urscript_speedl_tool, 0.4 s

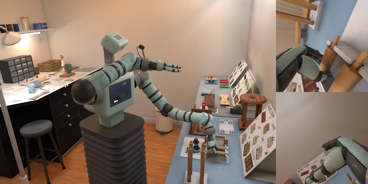R 147 235 1027, 82 22 53, 52 7 -85, 81, tips 13 -10 103, 18 89 104, 3 90 105. L 415 776 1082, 50 86 -7, 32 -11 94, 22, tips 13 -22 104, 20 -55 106, 5 -57 105. Base. Camera 818, -2 33 94, 100 6 0

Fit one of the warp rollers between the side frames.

speedl(in_tool([0.000, 0.000, 0.000, 0.00, 0.00, 0.00]), a=5) # right
rq_move(0) # right
set_thumb([0.000, 0.000, 0.000]) # right
set_index([0.000, 0.000, 0.000]) # right
set_middle([0.000, 0.000, 0.000]) # right
speedl(in_tool([-0.025, 0.011, -0.046, 0.00, 0.00, 0.00]), a=5) # left
rq_move(234) # left
set_thumb([0.000, 0.000, 0.000]) # left
set_index([-0.001, 0.003, -0.003]) # left
set_middle([0.001, 0.002, -0.002]) # left
set_base([0.000, 0.000, 0.000])
